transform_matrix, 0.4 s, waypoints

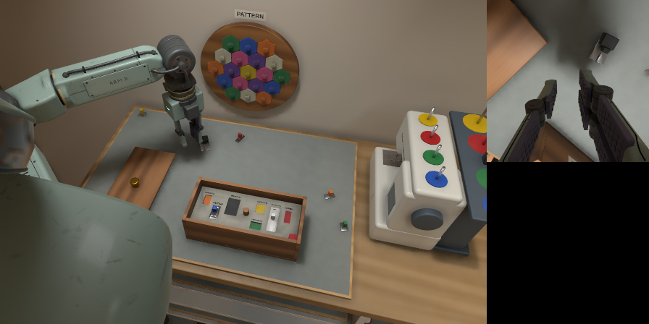R 696 20 106, 0 0 -100, 75 -66 0, 26. Base. Camera 70 -277 788, 64 15 -76, 23 -97 0
matrix: 0.657 0.754 0.002 0.696 0.754 -0.657 -0.002 0.020 0.000 0.003 -1.000 0.106; gripper: 0.026
base: 0.000 0.000 0.000

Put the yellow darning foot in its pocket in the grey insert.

matrix: 0.275 0.961 0.009 0.792 0.961 -0.275 0.007 0.155 0.009 0.007 -1.000 0.085
